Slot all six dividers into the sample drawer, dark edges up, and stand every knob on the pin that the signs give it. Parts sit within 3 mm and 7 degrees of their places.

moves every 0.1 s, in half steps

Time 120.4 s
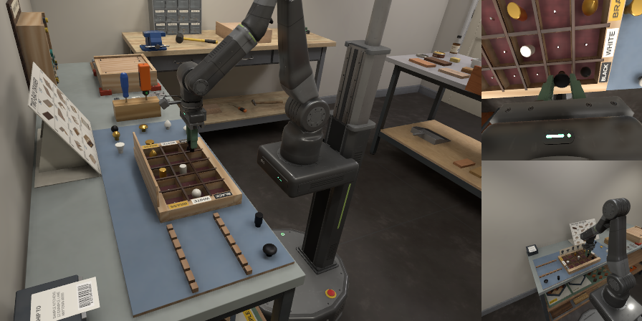C531 R470644508500600500457500590030e529515516

R527544505
R510530502
R503514501
hold
R500498500
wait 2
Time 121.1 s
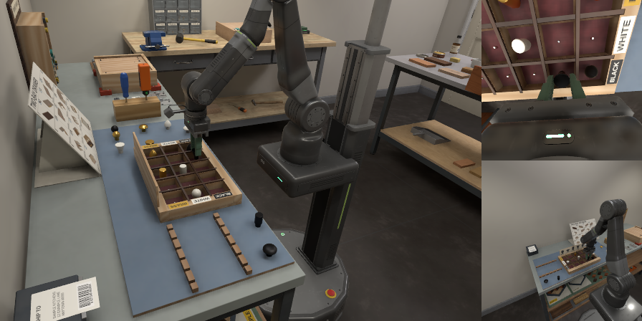C531 R472650508500600500457500590030e526516514

hold
R502502499
R502504499
R502506499
R502506499
R503508501
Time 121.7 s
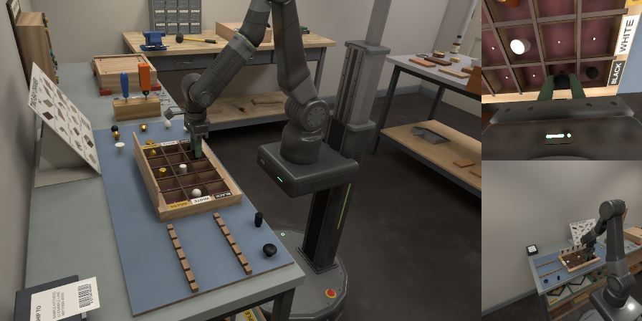C531 R472652508500600500457500591030e524517513

R503508501
R501508502
R500508500
hold
R503500501
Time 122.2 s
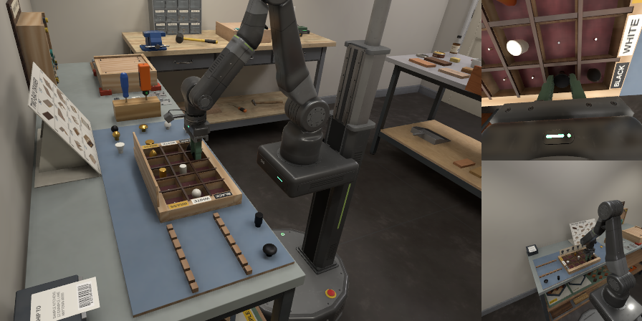C531 R472654508500600500457500591030e522518512

R503498501
hold
R502498499500500500510
R502498499500500500505
hold
hold
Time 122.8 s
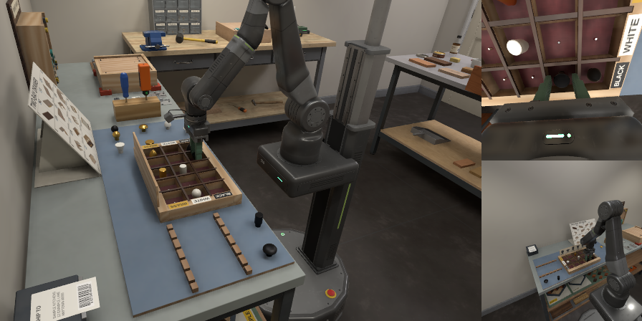C531 R472654508500600500457500590040e523518513

R503496501
R503482501
R500464500
R495440502
R482420504500500500512
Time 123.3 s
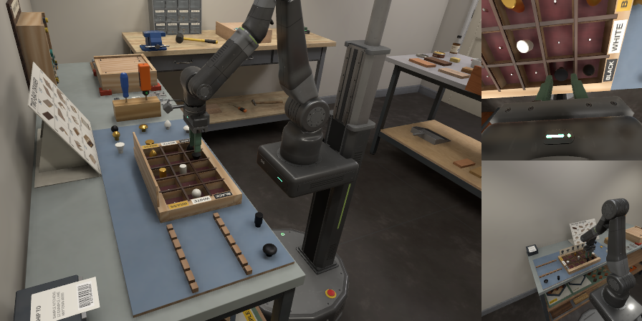C531 R471644508500600500457500590035e529515515

R460420509
R438434513
R420460517
R405484519
R402496521
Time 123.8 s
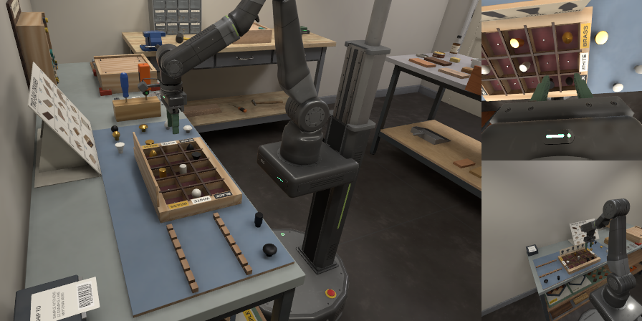C531 R450632512501600500457501590047e525516518

R402500521
R402500521
R402500521
R404498520
R404500520
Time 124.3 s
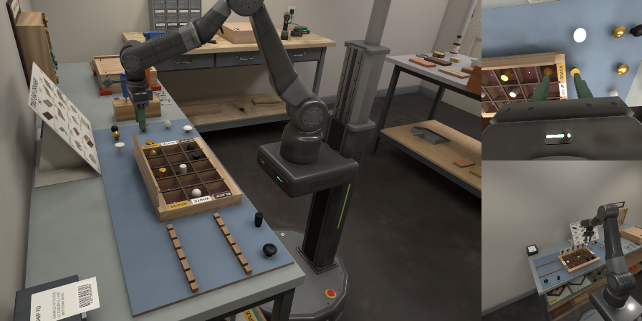C531 R422632518501600500457501590047e505527518

R405510519
R412526518
R433548513
R459562508
R484554503
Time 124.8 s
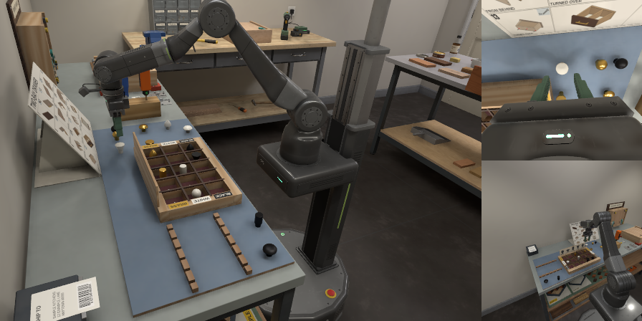C531 R403644522501600500457501591047e487542519

R498534501
R502516499
hold
R502498499501500502500
hold
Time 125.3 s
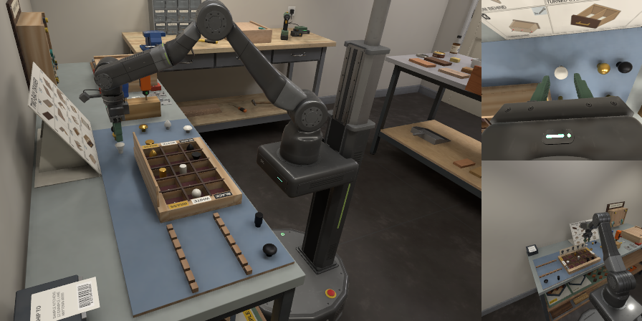C531 R403647522500600500457500591047e485544518

hold
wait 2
R504516498
R504536498
R504542498
R504536498
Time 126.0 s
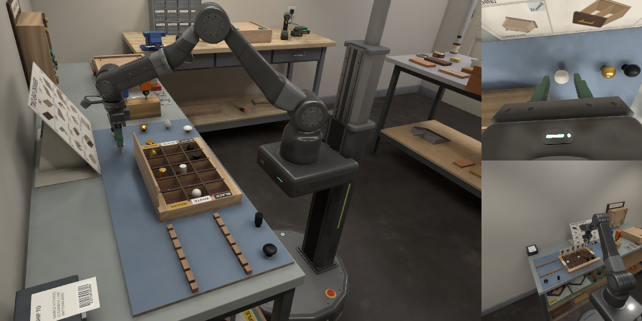C531 R403653521500600500457500591047e483547518

R504520498
R502504499
hold
R503498501500500500460
R503498501500500500460
R502498499500500500460
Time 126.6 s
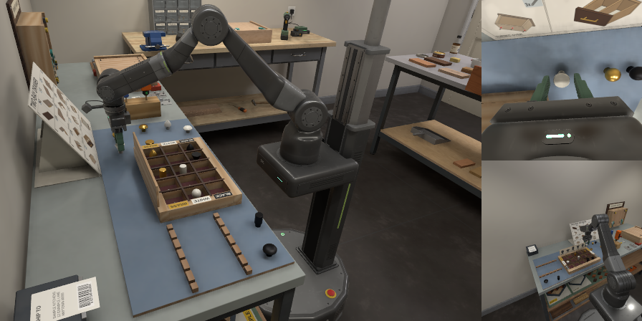C531 R403656522500600500457500590047e482548518

hold
R502498499500500500462
hold
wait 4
R502480499
R502460499
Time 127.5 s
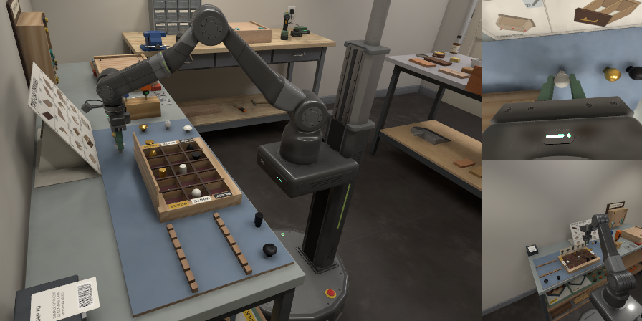C531 R403655521500600500457500591030e482548518

R504432500
R511416499
R540424497
R570448494
R592474493
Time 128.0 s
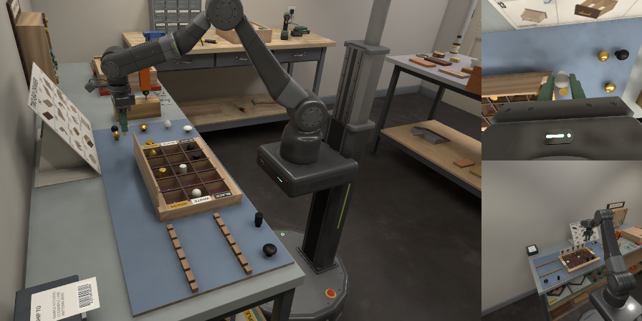C531 R411637521500600500457500590030e494535519

R601496491
R602506482
R599508472
R594510461
R589510450
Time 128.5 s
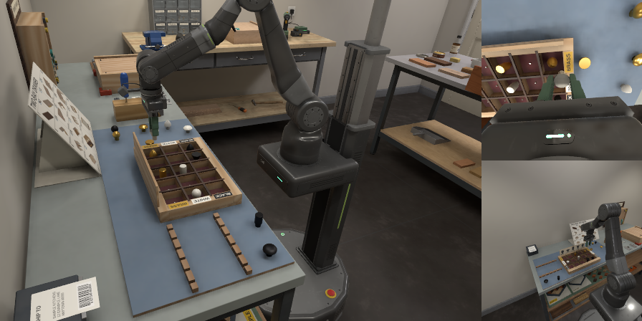C531 R436638516500600500457500590030e512523517

R585512441
R581516441
R562528454
R539542471
R518544487
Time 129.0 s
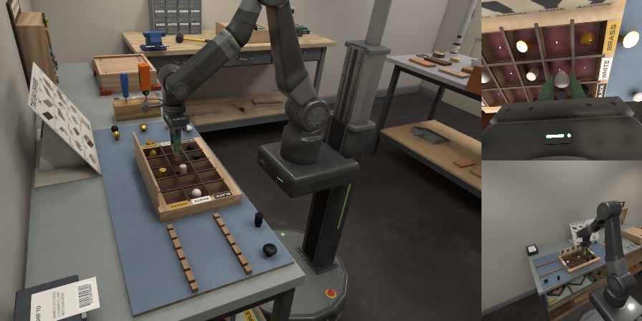C531 R457646502500600500457500590030e519520511

R505534496
R502518499
hold
hold
R501500502
